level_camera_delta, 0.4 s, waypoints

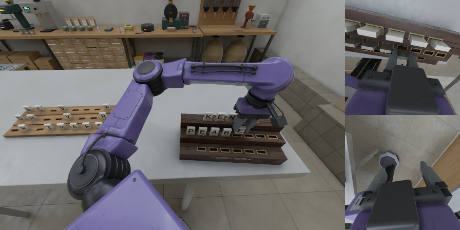R 636 171 -180, 0 100 0, 58 0 -82, 94. L 255 375 298, 0 100 0, 100 0 -5, 29. Base. Head 45 46. Camera 1557, 0 72 69, 100 0 0

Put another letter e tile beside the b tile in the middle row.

R500500500 L501510500500500500485 B500500500 E499500
